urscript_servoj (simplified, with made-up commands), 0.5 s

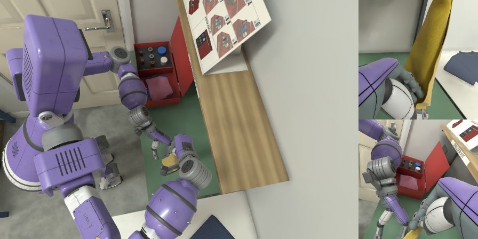R joints 12 110 26 111 141 -67 -33, 393 -252 323, -18 11 -98, 50 86 0, 0, tips 10 54 120, 20 40 121, 3 59 130, -13 47 121. L joints 94 13 -89 113 36 -50 103, 361 -231 146, -33 -63 -71, -91 42 5, 21, tips 15 -29 125, 21 -65 126, 4 -64 125, -12 -65 122. Torso joints 422. Base. Camera 259 -389 1113, 24 28 -93, 89 -43 11
right: servoj([0.2012, 1.9138, 0.4505, 1.9339, 2.4671, -1.1614, -0.5844])
right: rq_move(255)
right: set_thumb([0.010, 0.054, 0.120])
right: set_index([0.020, 0.040, 0.121])
right: set_middle([0.003, 0.059, 0.130])
right: set_ring([-0.013, 0.047, 0.121])
left: servoj([1.6476, 0.2221, -1.5609, 1.9752, 0.6294, -0.8660, 1.7911])
left: rq_move(200)
left: set_thumb([0.015, -0.029, 0.125])
left: set_index([0.021, -0.065, 0.126])
left: set_middle([0.004, -0.064, 0.125])
left: set_ring([-0.012, -0.065, 0.122])
set_torso([0.422])
set_base([0.000, 0.000, 0.0000])

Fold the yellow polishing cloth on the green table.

right: servoj([0.1971, 1.9124, 0.4481, 1.9358, 2.4646, -1.1572, -0.5862])
right: set_thumb([0.017, 0.061, 0.118])
right: set_index([0.019, 0.037, 0.119])
right: set_middle([0.004, 0.043, 0.123])
left: servoj([1.6383, 0.2006, -1.5635, 1.9654, 0.6140, -0.8751, 1.8018])
left: rq_move(201)
left: set_thumb([0.015, -0.030, 0.125])
left: set_ring([-0.012, -0.066, 0.122])
set_torso([0.423])
set_base([0.000, 0.000, -0.0004])
